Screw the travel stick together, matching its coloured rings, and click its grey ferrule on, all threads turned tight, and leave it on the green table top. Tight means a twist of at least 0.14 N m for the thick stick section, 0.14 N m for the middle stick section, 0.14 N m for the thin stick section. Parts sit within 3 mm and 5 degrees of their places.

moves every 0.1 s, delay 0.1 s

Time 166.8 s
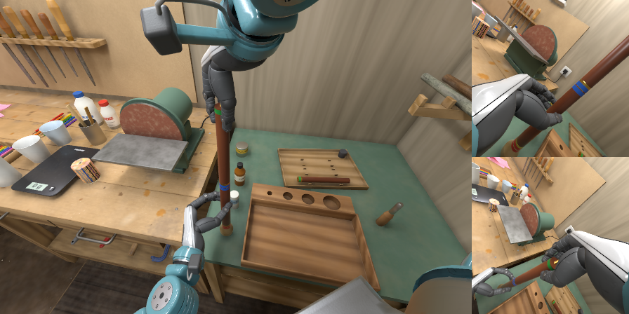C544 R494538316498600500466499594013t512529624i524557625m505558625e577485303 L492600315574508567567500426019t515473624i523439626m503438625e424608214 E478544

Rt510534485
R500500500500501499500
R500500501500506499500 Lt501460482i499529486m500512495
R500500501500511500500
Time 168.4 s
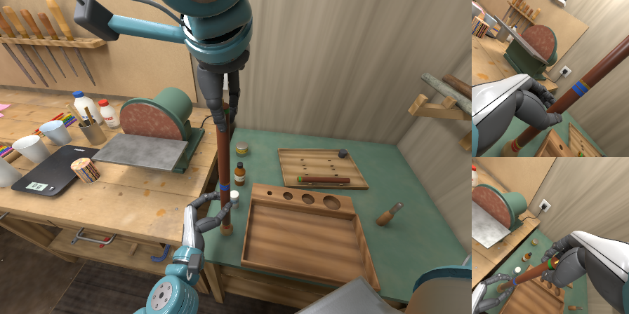C544 R495538316498600500522500597011t510531623i526556625m503558625e562477297 L492599315574508566567500425019t515472624i521439626m506438625e424608214 E478544

R500500501499514500500
R500500500499513500500t517533485
R500500500500510500500
R500500500500507500500
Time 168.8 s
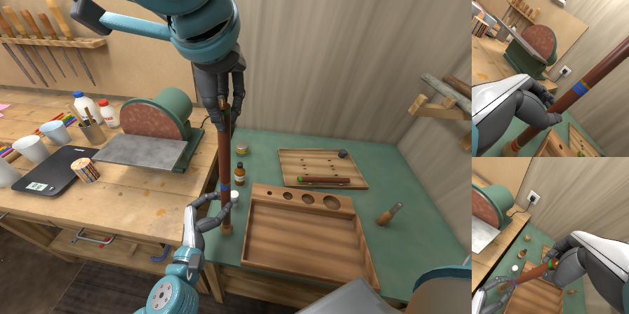C544 R495538316498600501542500591012t509530623i523557625m503559625e556476296 L492599315574508566566500425019t515472624i521439626m506437626e424608214 E478544

R500500500499506500500t518534484
R500500500499505500500e495497496
R500500500500500500500t519534484e500500500 L500500500500500500500
hold
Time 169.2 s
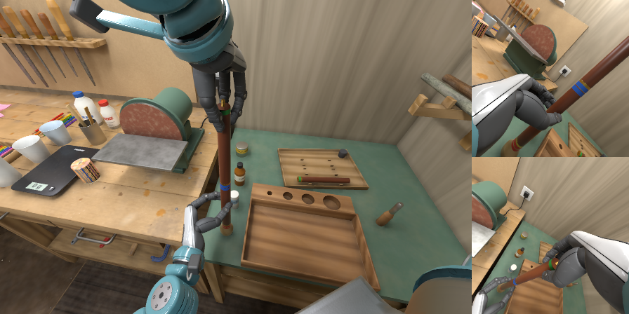C544 R494538316498600501547500588008t520534623i521554624m503560626e555475296 L492599315575508566566500425019t515472624i521439626m506437626e423608214 E478544

Rt496522490i499483492m501489496 Lt504461482m499514493
hold
Ri499481491
Rt494519491i499479490m501495498
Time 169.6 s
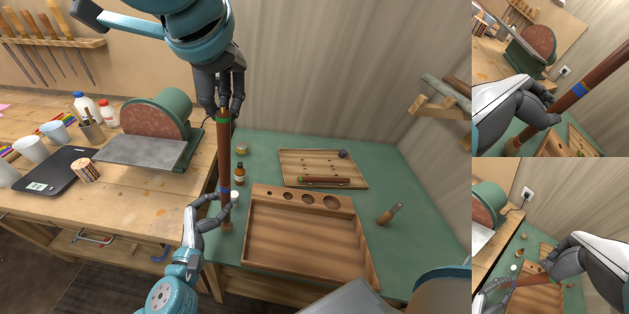C544 R495538316498600501546500589000t526547619i520551624m504547621e555476296 L492599315575508566566500425019t514472624i521439626m505437626e423608214 E478544

Rt494518491
Rt493512494i498484493m500498500
Rt492505497i499489496m500501501
Rt491498500i497494499m499503503
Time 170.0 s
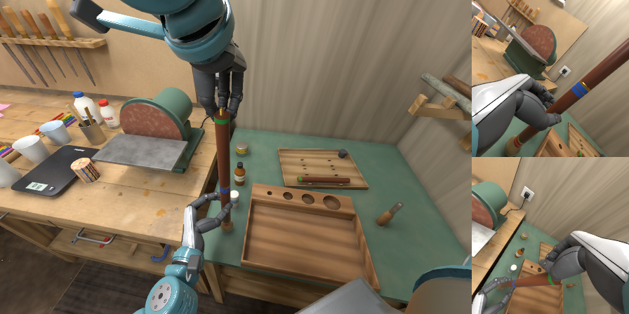C544 R495538316498600501546500589000t527546620i523551625m505545621e555476296 L492599315575508566566500425019t514472624i521439626m505437626e423608214 E478544

Rt490495502i496497500m500504503
Rt493506498i499491496m500500501
Rt495509497i500490495m500498499
hold
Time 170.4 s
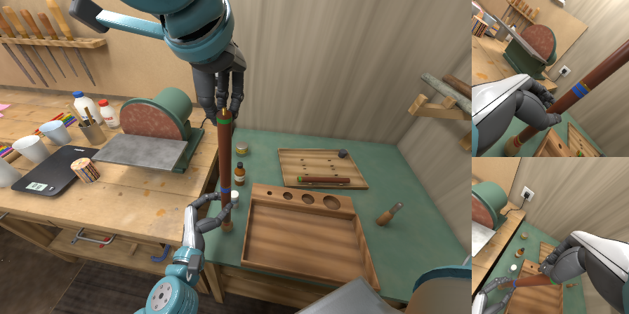C544 R495538315498600501546500589000t521540622i520550626m505548624e555476296 L492599315575508566566500425019t514472624i521439626m505437626e423608214 E478544

Ri499490496 Lt506460482
Rt496504499i499494498m500502500
Rt496492502i501507500m500513502
Rt495481503i501517500m500520502
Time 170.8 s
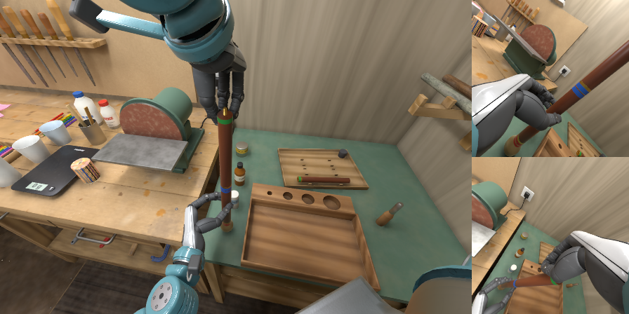C544 R495538316498600501546500589000t519541622i520553626m504551624e555476296 L492599315575508566566500425019t514472624i521439626m505437626e424608214 E478544

Rt496479503i501521501m500521501
Rt497481501i500515500m500514500
Rt498487500
Rt498491500
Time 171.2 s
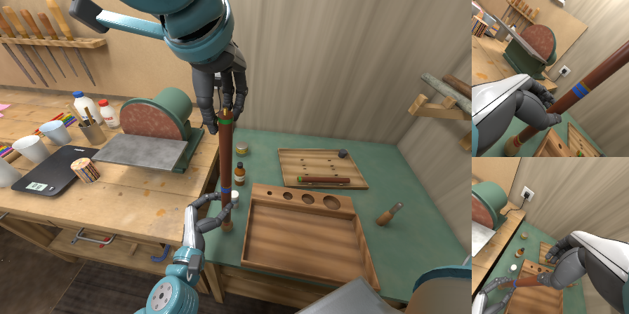C544 R495538315498600501546500589037t515520624i521572626m504572625e555476296 L492599315575508566566500425019t514472624i521439626m505437625e424608214 E478544

Rt499500500
Rt500504500
Rt501505500
hold
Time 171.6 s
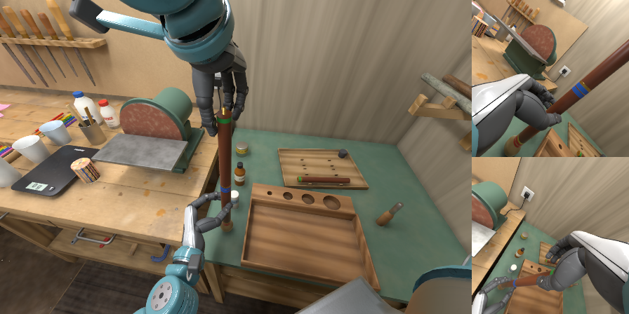C544 R495538315498600501546500589039t515519624i521573625m504573625e555476296 L492599315575508566566500425019t514472624i521439626m505437625e424608214 E478544

Rt501503500 Lt507460482
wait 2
R500500501t500499500i500502500m500502500 L499501501
R499500502 L499501502
R498500503 L498501503
R498500504500500499500t499499500m500501500 L498501503
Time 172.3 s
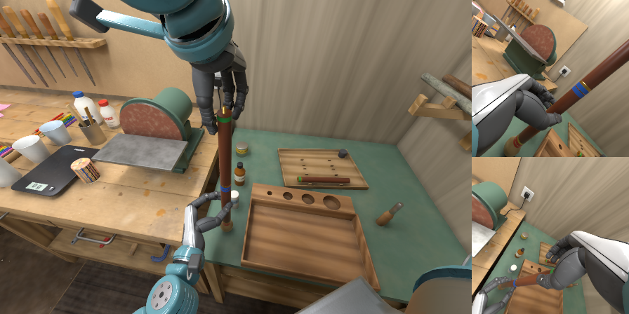C544 R494538316498600501546500589040t516519624i521574625m504575625e555476296 L492599316575508566566500425019t514472624i521439626m505437625e424608215 E478544

R498500505 L498500504
R498500505 L498500505
R497500506 L498500505
R497500506500500499500 L498500505
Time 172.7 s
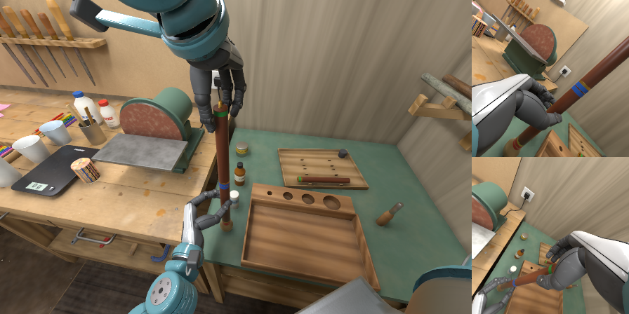C544 R493538318499600501546500589041t515519624i521575625m504575625e554476297 L491599317575508566566500425019t515472624i521439626m505438625e423608216 E478544

R497500505 L498500504
R498499504 L499500504
R499499503 L499499503
R499500502
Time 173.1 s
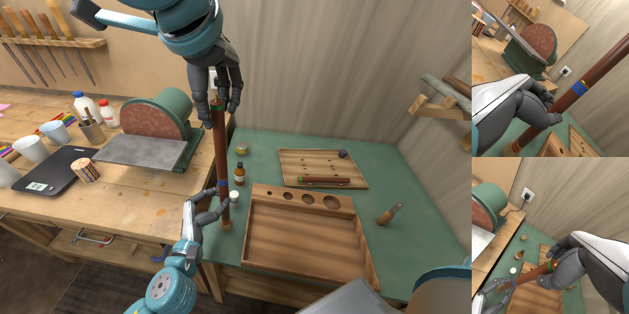C544 R492538320500600501546500589041t515519624i521575625m504575625e553477297 L491599319575508566566500425019t516473624i521439626m505438625e423608217 E478544

hold
hold
L500500500
hold
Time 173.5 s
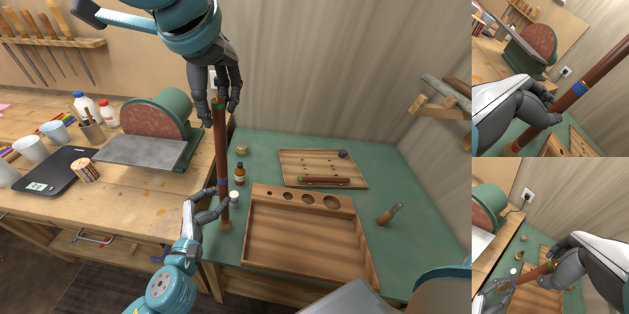C544 R492538320500600501546500589041t515519624i521575625m504575625e553477297 L490599319575508566566500425019t516473624i521439626m505438625e423608217 E478544

hold
R501500498t500505500i500495500m500495500
R502500497500499500500
Rt500505500i500495500m500495500
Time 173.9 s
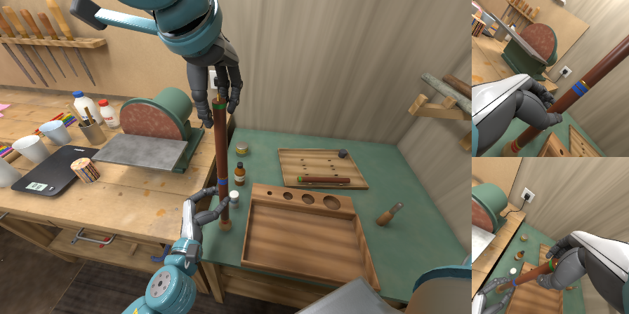C544 R492538320500600501546500589036t515521624i521572625m504573625e553477297 L490599319575508566566500425019t516473624i521439626m505438625e423608217 E478544

Rt500504500i500495500m500495500
Rt500504500i500495500m500495500
Rt500504500i500495500m500495500
Rt500504500i500494500m500495500
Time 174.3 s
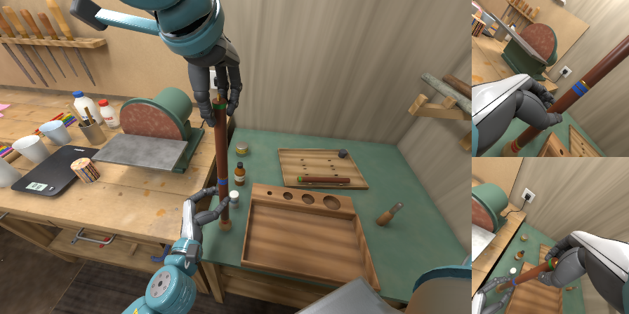C544 R493538320500600501545500589024t515527624i521565626m504566625e553477297 L490599319575508566566500425019t516473624i521439626m505438625e423608217 E478544

Rt500504500i500494500m500495500
Rt500504500i500494500m500495500
Rt500499500i500499500m500498500
Rt501513496i500491496m500497498
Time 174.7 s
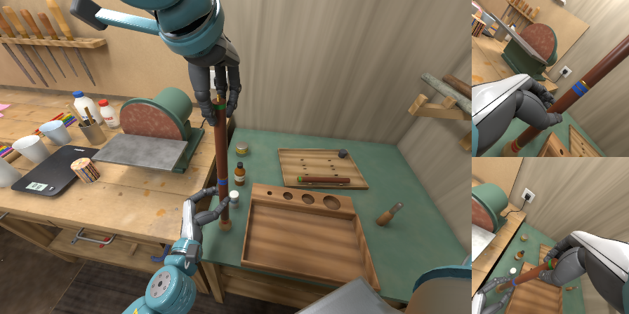C544 R493538320500600501545500589018t515528625i521561626m504562626e553477297 L490599319575508566566500425019t516473624i521439626m505438625e423608217 E478544

Rt503527490i499483493m500493496
Rt504536485i499477490m501489495
Rt504533485m501489495
Rt504533485m501488495
Rt506534485
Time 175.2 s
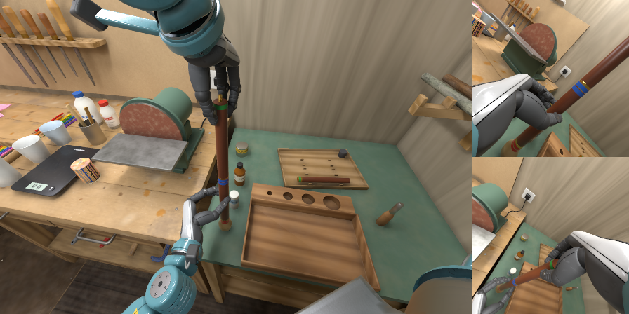C544 R493538320500600501545500589014t513531624i517559625m504561625e553477297 L491599319575508566566500425019t515473624i521439626m505438625e423608217 E478544

hold
R500500500
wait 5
R500500500499505500500
R500500500499509500500
R500500500500511500500
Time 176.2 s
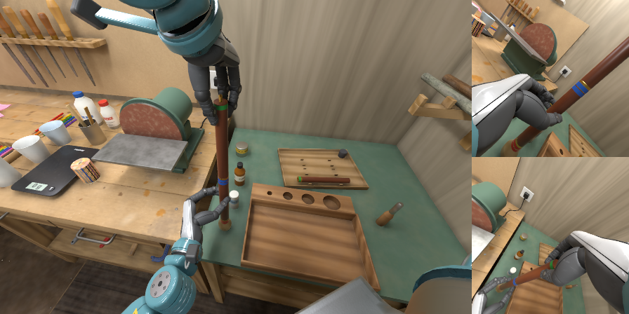C544 R493538320499600500550500586014t513531624i517559625m504562625e552477297 L490599319575508566566500425019t515473624i521439626m505438625e423608217 E478544

R500500501500510500500
R501500501500507500500
hold
hold
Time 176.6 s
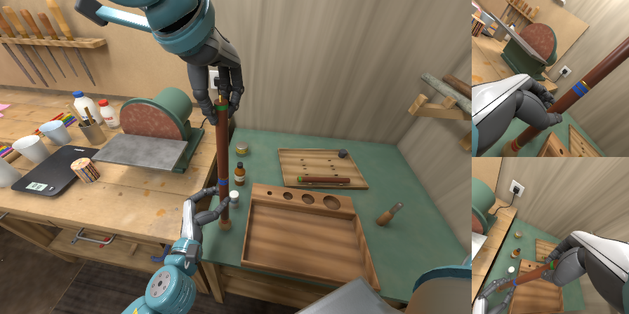C544 R493538320499600500559500581014t511531624i517559625m504562625e550477297 L491599319575508566566500425019t515473624i521439626m505438625e423608217 E478544

hold
Rt510534484m500487494
hold
hold
hold
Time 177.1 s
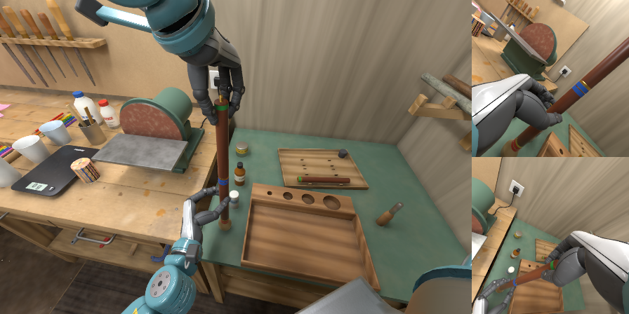C544 R493538320499600500559500581014t511531624i517558625m503562625e550477297 L491599319575508566566500425019t515473624i521439626m505438625e423608217 E478544

hold
hold
Rt502521491m501494498
Rt501513495i503489496m500499501
